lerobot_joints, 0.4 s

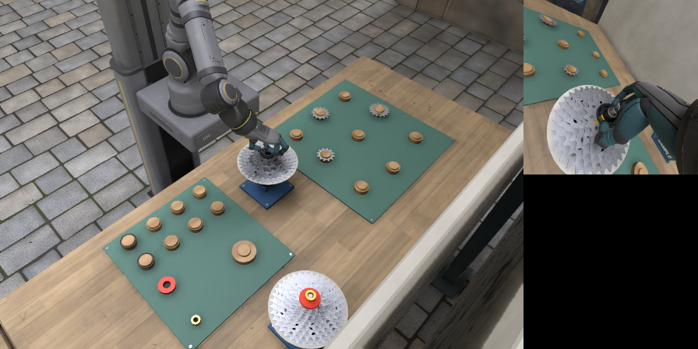R joints -13 4 -36 123 51 47 -84, 429 -37 137, -7 11 -99, 87 50 -1, 22, tips 13 15 91, 14 62 92, 5 37 56. Torso joints 503. Base. Camera 915 -550 892, -45 46 -77, 70 71 1
{"j1.pos": -12.7, "j2.pos": 4.1, "j3.pos": -35.8, "j4.pos": 122.6, "j5.pos": 50.8, "j6.pos": 47.4, "j7.pos": -83.6, "grip.pos": 28, "thumb_x.pos": 13.4, "thumb_y.pos": 14.7, "thumb_z.pos": 91.0, "index_x.pos": 13.5, "index_y.pos": 62.3, "index_z.pos": 91.6, "middle_x.pos": 5.3, "middle_y.pos": 36.8, "middle_z.pos": 56.3, "t1.pos": 503.0, "forward.pos": 0.0, "left.pos": 0.0, "turn_left.pos": 0.0}

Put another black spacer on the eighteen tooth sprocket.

{"j1.pos": -12.8, "j2.pos": 4.0, "j3.pos": -35.8, "j4.pos": 122.6, "j5.pos": 50.8, "j6.pos": 47.4, "j7.pos": -83.5, "grip.pos": 28, "thumb_x.pos": 13.4, "thumb_y.pos": 13.8, "thumb_z.pos": 91.0, "index_x.pos": 13.6, "index_y.pos": 63.4, "index_z.pos": 91.7, "middle_x.pos": 5.3, "middle_y.pos": 36.8, "middle_z.pos": 56.2, "t1.pos": 503.0, "forward.pos": 0.2, "left.pos": 0.2, "turn_left.pos": 0.0}
